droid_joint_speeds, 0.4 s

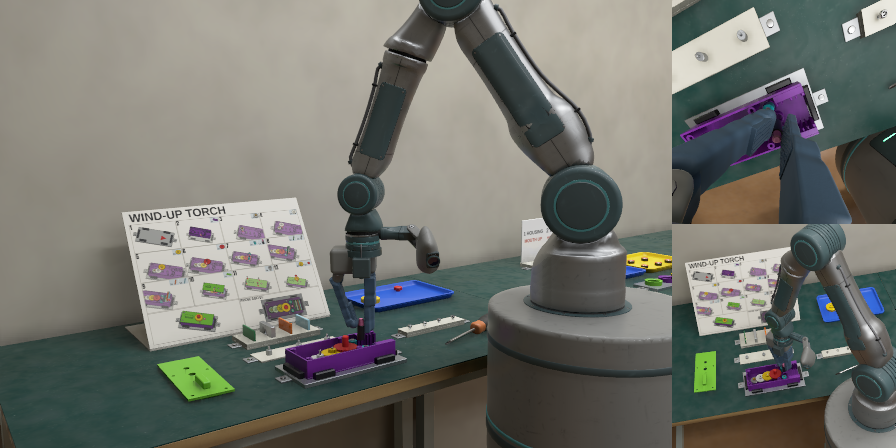R joints -32 25 135 -1 20 -99, 347 199 869, 0 -1 -100, -74 -67 1, 12. Torso joints 181. Base. Camera -553 1026 1245, 76 -64 -15, -65 -76 -2

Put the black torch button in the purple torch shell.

[0.00, 0.06, 0.00, 0.00, -0.06, 0.00, 0.89, 0.000, 0.000, 0.000, 0.000]
